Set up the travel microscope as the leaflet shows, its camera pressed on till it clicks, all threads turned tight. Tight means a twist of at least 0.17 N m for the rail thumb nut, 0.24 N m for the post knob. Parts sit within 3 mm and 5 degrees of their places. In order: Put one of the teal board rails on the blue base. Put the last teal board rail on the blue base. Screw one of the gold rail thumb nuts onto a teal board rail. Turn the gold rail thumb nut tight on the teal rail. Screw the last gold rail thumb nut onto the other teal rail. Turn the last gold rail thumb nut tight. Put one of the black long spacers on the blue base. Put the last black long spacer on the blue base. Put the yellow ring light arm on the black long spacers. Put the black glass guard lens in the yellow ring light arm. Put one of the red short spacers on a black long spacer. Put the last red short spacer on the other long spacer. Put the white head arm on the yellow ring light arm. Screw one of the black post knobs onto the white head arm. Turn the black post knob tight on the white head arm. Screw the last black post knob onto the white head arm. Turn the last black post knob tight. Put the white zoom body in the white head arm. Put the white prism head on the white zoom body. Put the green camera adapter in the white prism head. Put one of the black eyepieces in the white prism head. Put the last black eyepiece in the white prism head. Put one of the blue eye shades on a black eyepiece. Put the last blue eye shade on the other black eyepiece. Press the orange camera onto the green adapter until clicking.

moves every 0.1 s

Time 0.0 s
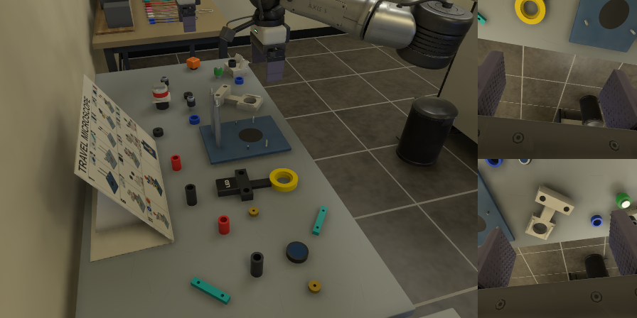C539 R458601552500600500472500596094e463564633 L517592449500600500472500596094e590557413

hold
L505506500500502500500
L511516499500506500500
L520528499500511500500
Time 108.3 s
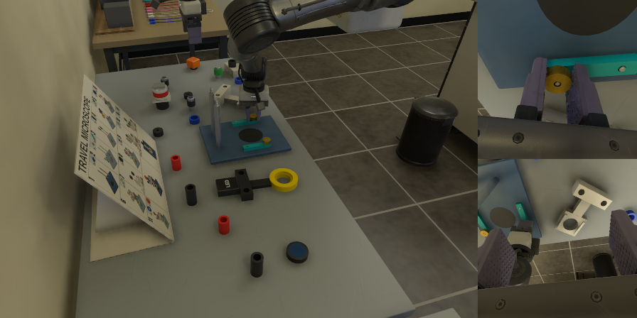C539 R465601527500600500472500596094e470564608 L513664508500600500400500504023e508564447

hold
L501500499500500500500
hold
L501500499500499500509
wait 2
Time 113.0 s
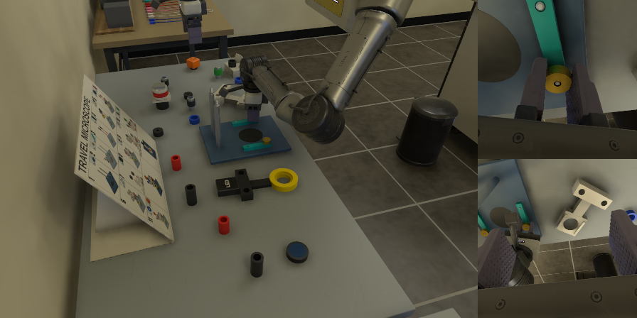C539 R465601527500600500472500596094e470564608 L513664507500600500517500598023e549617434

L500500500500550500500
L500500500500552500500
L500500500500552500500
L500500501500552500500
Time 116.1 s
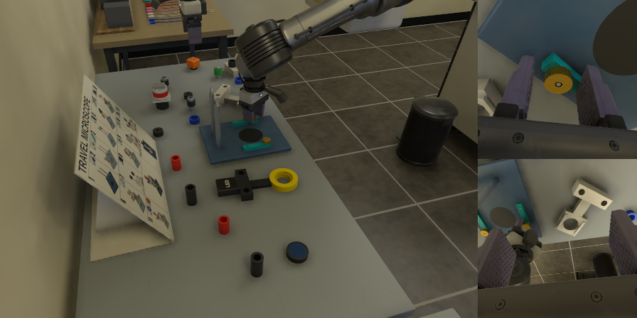C539 R465601527500600500472500596094e470564608 L513664508500600500437500423044e515575438

hold
L500494499500499500500
L500483497500498500500
L500476486501491502500
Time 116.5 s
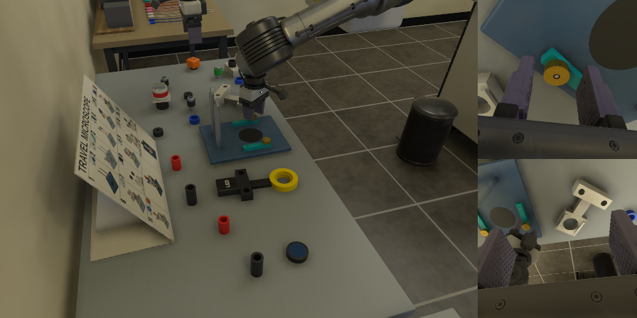C539 R465601527500600500472500596094e470564608 L513659507499600500439500421044e515573437

L501476469502480503500
L502477456504472504500
L503479451505468505500
L503479451505467505500
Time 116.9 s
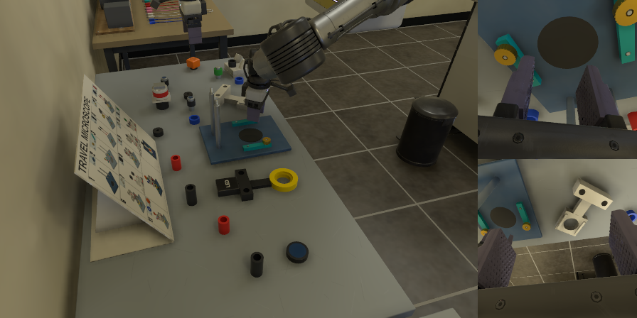C539 R465601527500600500472500596094e470564608 L514650489492600504475502403044e528567418

L502480451505468505500
L502480451506468505500
L502479451507468504500
L503479450508468503500
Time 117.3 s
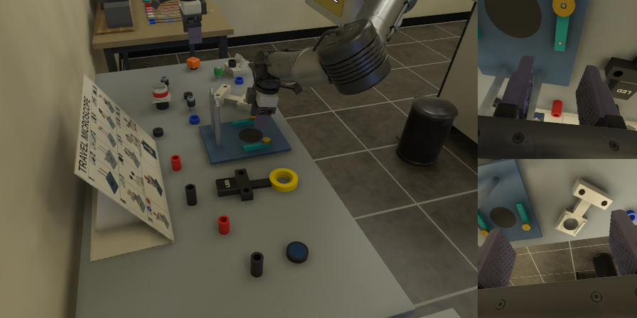C539 R465601527500600500472500596094e470564608 L515642471484598507516509402044e552562399

L502479451509469504500
L502480451510469503500
L502480450510468503500
L502483449511468502500
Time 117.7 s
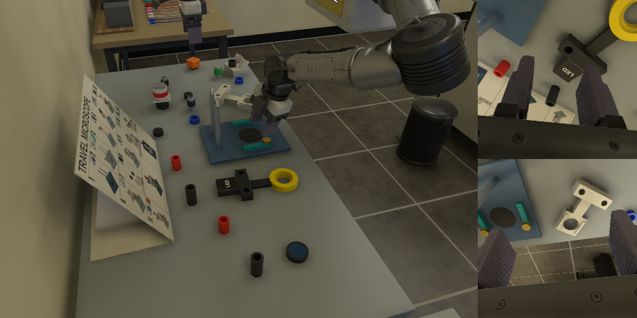C539 R465601527500600500472500596094e470564608 L516632447474596511562526426044e579557389

L502488449512468502500
L502494448513468502500
L502502447514467502500
L503509448515468501500
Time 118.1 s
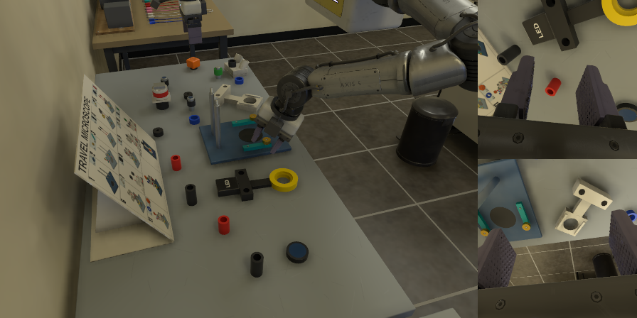C539 R465601527500600500472500596094e470564608 L517630428466593515585537462044e601555388

L503515450515469501500
L502519450515470501500
L502521450516471500500
L502521451516472500500
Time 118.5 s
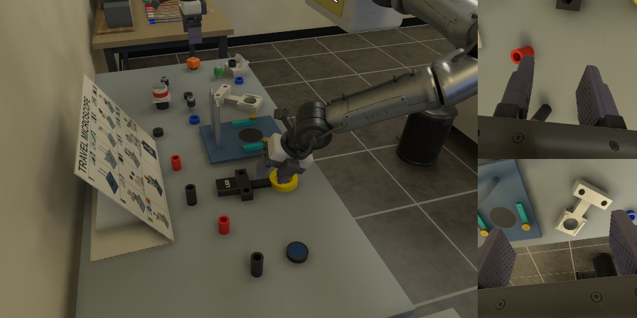C539 R465601527500600500472500596094e470564608 L519639404456588520590541517044e608555389

L502521451517472500500
L502521451518472499500
L502520451518472499500
L502520451519473499500e485508499
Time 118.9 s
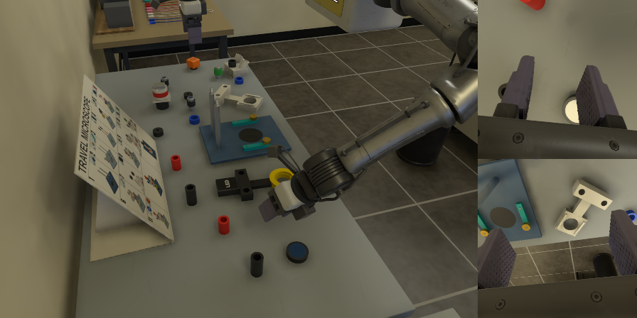C539 R465601527500600500472500596094e470564608 L520648383448583523574530560044e606558389

L503521452520474498500
L501519454519475498500
L501517459518477498500
L501514467515482499500
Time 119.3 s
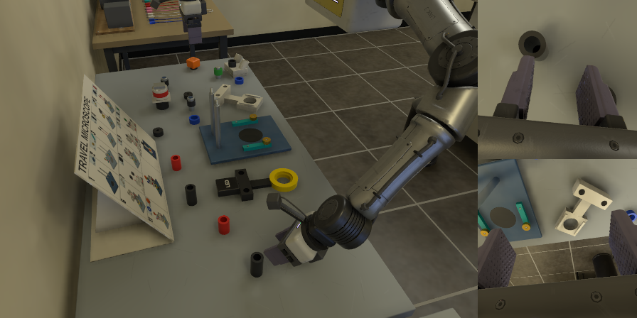C539 R465601527500600500472500596094e470564608 L521655365442577526549508587044e597564389

L501511475511487499500
L501507485507492499500
L501503493
hold
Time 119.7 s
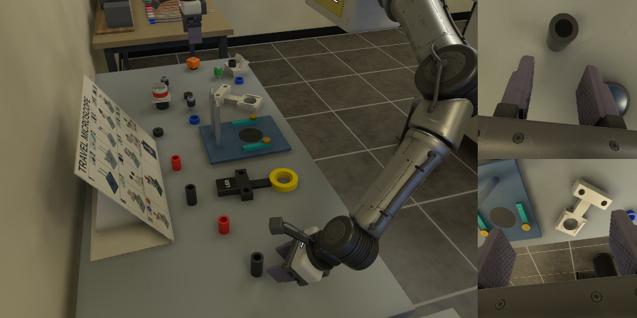C539 R465601527500600500472500596094e470564608 L521658359440575527541500591044e594570390

hold
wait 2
L495506503
L490512505e495514504
L484514508500499500500e492519504
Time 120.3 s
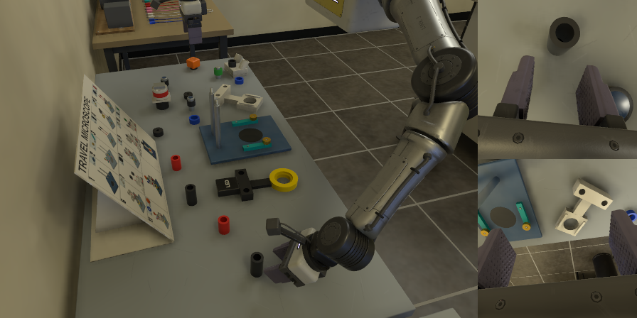C539 R465601527500600500472500596094e470564608 L519660360440575527541500591044e593573391

L483513509e492515505
L482509508e490513504
L486506505e493510504
L492502503
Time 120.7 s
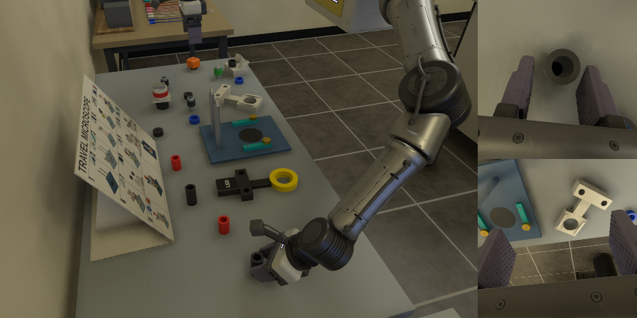C539 R465601527500600500472500596094e470564608 L512664363440575526540500592044e589579393

hold
hold
hold
L499500500500500500493
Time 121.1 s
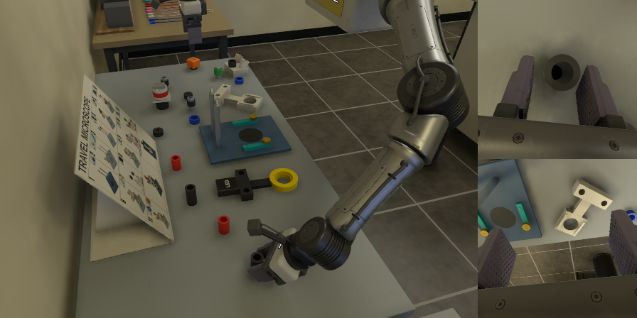C539 R465601527500600500472500596094e470564608 L512664363440576526540500592044e589579393

hold
hold
hold
hold
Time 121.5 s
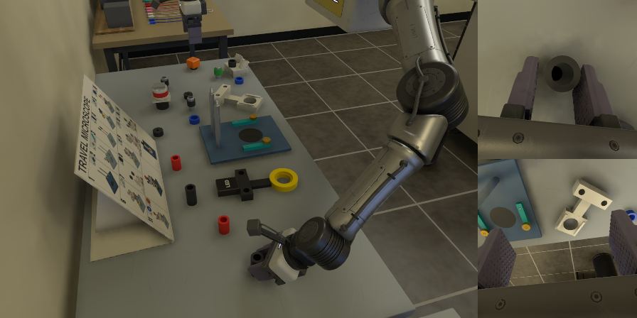C539 R465601527500600500472500596094e470564608 L511664363440576526540500592037e589579393

L500500500500500500493
hold
L500500500500500500493
hold
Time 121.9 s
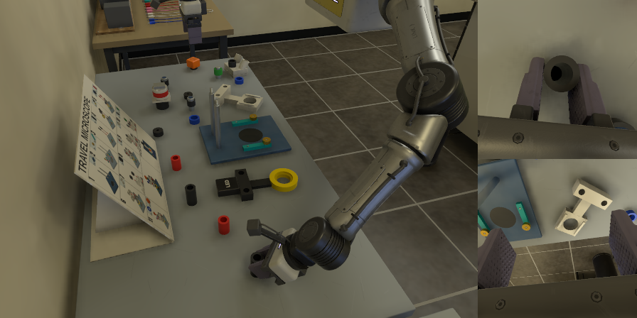C539 R465601527500600500472500596094e470564608 L511664363440576526540500592027e589579393

hold
L500500500500500500493
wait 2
L500489503
L499478507500499500500e517485495
L496473520500496499500e524480494
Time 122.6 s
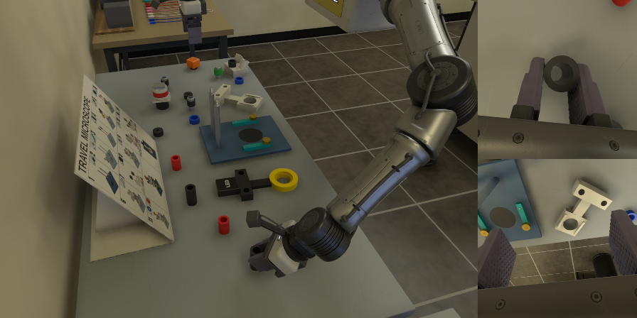C539 R465601527500600500472500596094e470564608 L511659366440576525539500592027e592576392

L492475536500494499500
L489476547500492499500
L488477548500492499500
L490480543500492499500
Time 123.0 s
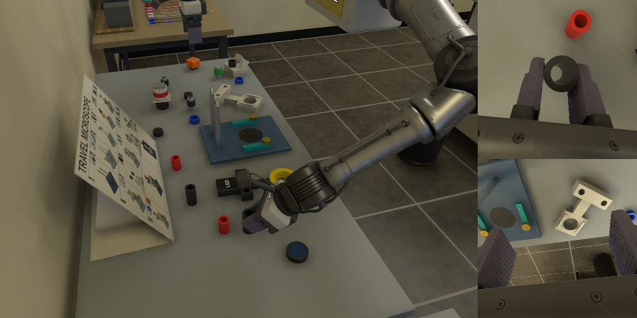C539 R465601527500600500472500596094e470564608 L507649384439577518528500596027e599566390

L492483538501493499500
L492484535501494499500
L492484534500494499500
L492484534500494499500
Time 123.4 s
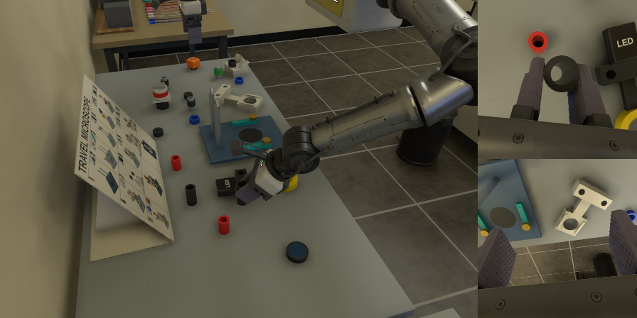C539 R465601527500600500472500596094e470564608 L503642399438578512519500598027e600562389

L492484537500493499500
L490481542500492500500
L489478546500491500500
L488477548500491500500
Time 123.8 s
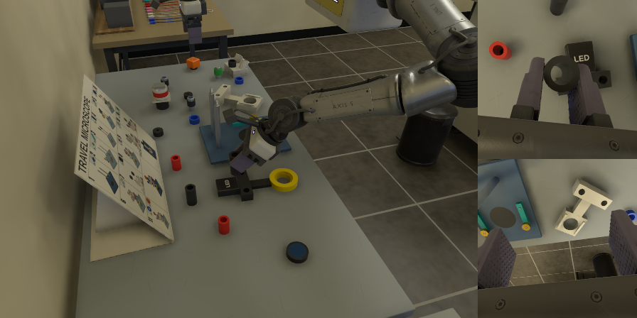C539 R465601527500600500472500596094e470564608 L500635414438578506510500600027e598563389

L488478548500491500500
L488478548500491501500e473509502
L489477548500491501500
L489478548500491501500
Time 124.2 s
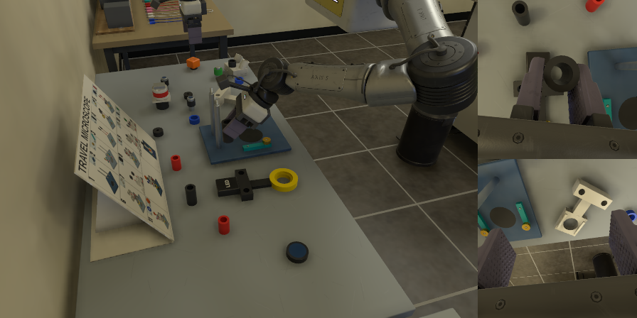C539 R465601527500600500472500596094e470564608 L494624437437578497495500600027e588567390

L489479549500491501500
L488481550500491501500
L488482549500491501500e446515518
L489484547500492501500
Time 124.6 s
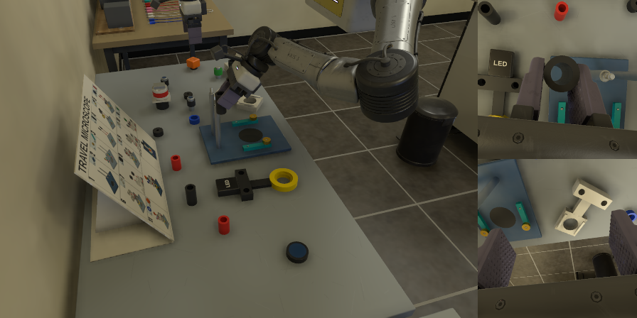C539 R465601527500600500472500596094e470564608 L489616458437577488482500598027e568574395

L490487543499493502500
L492492538500493501500
L494499528500495501500
L496508515
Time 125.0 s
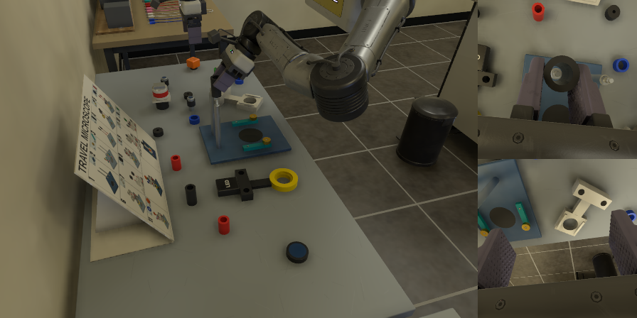C539 R465601527500600500472500596094e470564608 L486614472437575483474500597027e550580405

L499515506500499500500
L501517502e500506503
L500513500
L500506499
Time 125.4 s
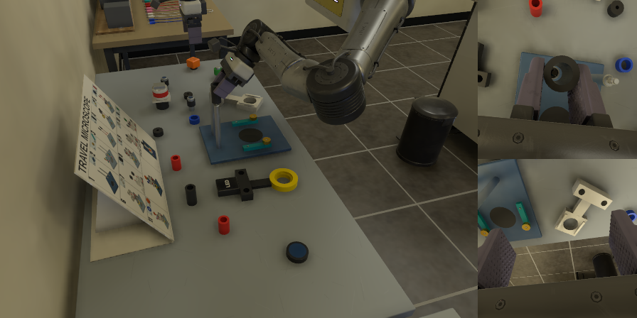C539 R465601527500600500472500596094e470564608 L486620473437576482473500596027e549583407

hold
hold
hold
L499504500
L499508500
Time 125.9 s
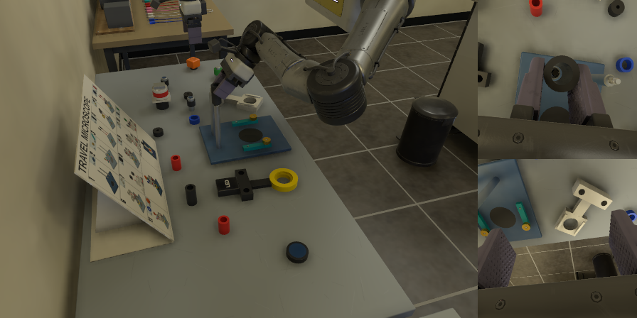C539 R465601527500600500472500596094e470564608 L486620472437576483473500596027e550584406

L500512500
L500516500
L500525500
L500534501
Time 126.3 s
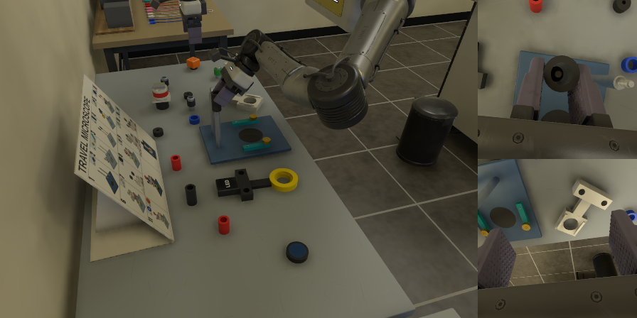C539 R465601527500600500472500596094e470564608 L486628472437576483473500596027e551587407

L501538500e505515505
L501539500e505515505
L500539500e505516506
L500539501e504516507
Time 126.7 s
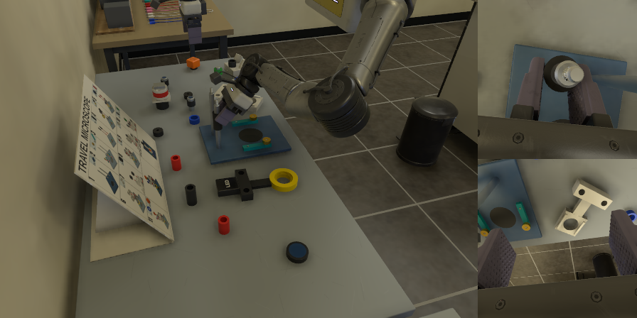C539 R465601527500600500472500596094e470564608 L486642472437576482473500596027e553594410

L500538500e504515508
L500535500e503514508
L500526500
L501518500
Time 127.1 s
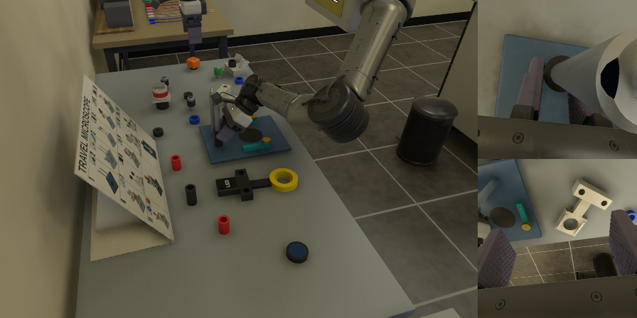C539 R465601527500600500472500596094e470564608 L486658473437576482473500596027e554600413

L501509500
hold
L500500500
hold
L500500500500500500517
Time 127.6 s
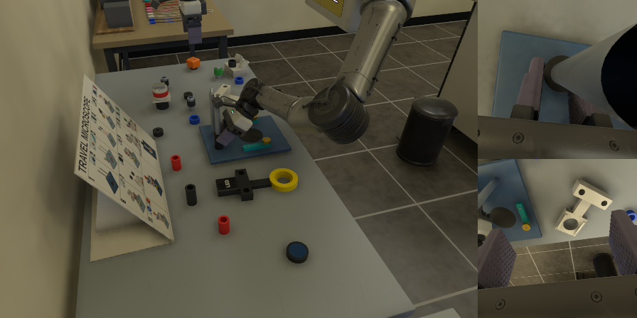C539 R465601527500600500472500596094e470564608 L486660472437575483473500596027e555601413

hold
hold
hold
hold
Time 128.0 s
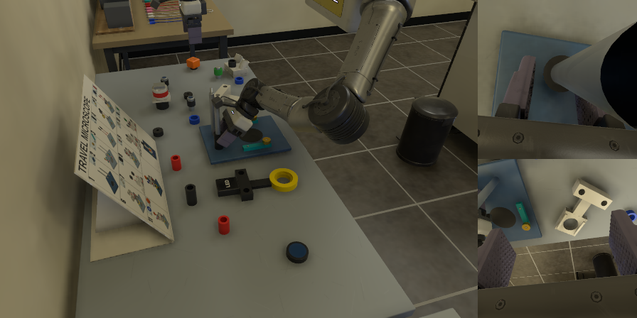C539 R465601527500600500472500596094e470564608 L486661472437575483473500596044e555601414

hold
L501499500
L507491502
L515483503
L525479497500503500500
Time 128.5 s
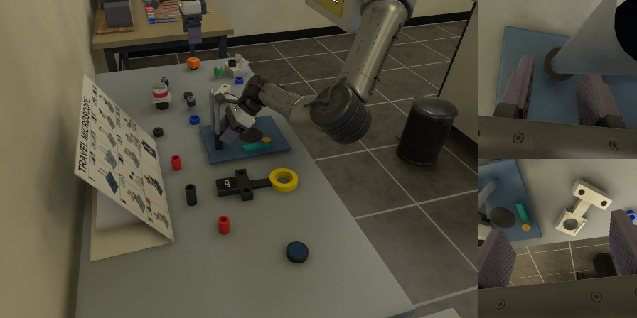C539 R465601527500600500472500596094e470564608 L489657473437575483473500596044e556600412

L532481487500506499500e523481476
L533488473500510498500e533472469
L528496462500513497500e541467467
L515503454500515498500e541464470
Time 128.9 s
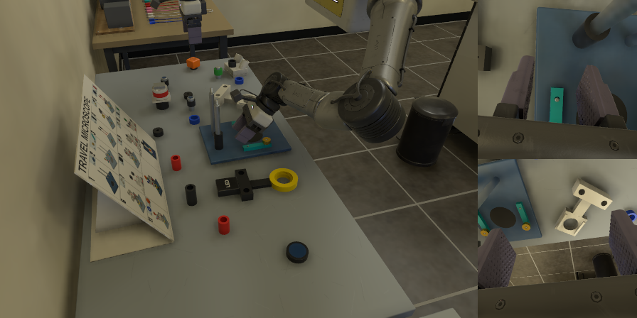C539 R465601527500600500472500596094e470564608 L500652466437577489484500599044e569590401

L501505451500516498500
L487505451500515499500
L478505453501514499500
L474506456501514500500
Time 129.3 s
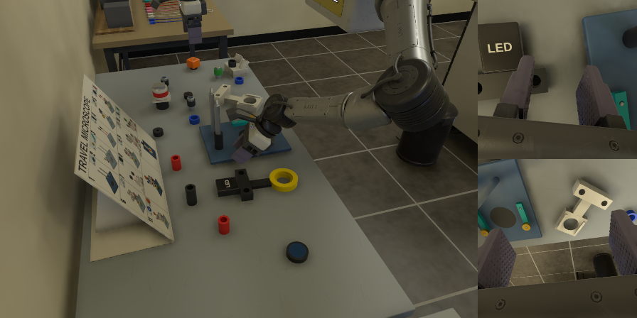C539 R465601527500600500472500596094e470564608 L500654446438578503506501600044e579577393

L473506456501514501500
L473506457501514501500
L473506458501514502500e469473501
L475505462500512502500
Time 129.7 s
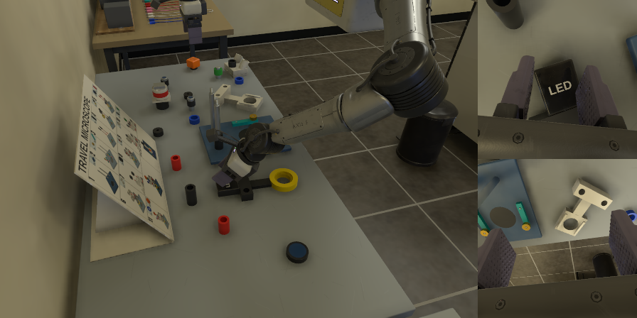C539 R465601527500600500472500596094e470564608 L487657425439577519528499596044e573568392

L478503465500510502500
L484502473500508502500
L489501480500505501500e472485510
L496503491500502500500
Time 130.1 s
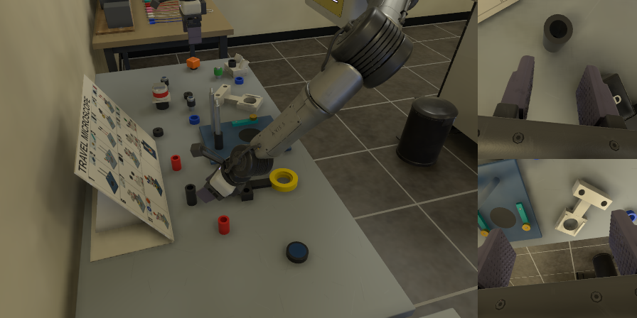C539 R464601527500600500472500596094e470564608 L480657414439575526539500592044e556557396

hold
L501501501
hold
L499501501
